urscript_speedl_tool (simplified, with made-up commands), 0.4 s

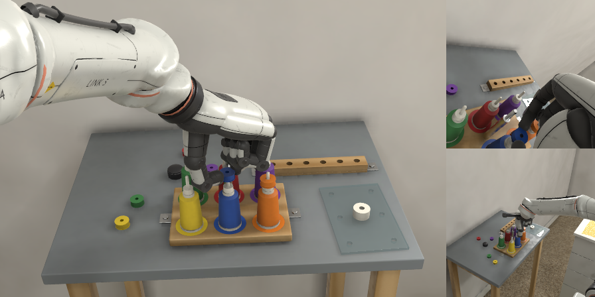R -14 519 688, 3 100 2, 80 -3 60, 7, tips 25 46 154, 26 85 156, 9 63 89, -14 60 79, -31 59 72. Camera 627, -3 55 83, 100 5 0

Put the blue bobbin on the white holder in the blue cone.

speedl(in_tool([0.001, 0.000, 0.025, 0.00, 0.00, 0.00]), a=5)
rq_move(255)
set_thumb([0.000, 0.000, 0.000])
set_index([0.000, 0.000, 0.000])
set_middle([0.000, 0.000, 0.000])
set_ring([0.000, 0.000, 0.000])
set_little([0.000, 0.000, 0.000])
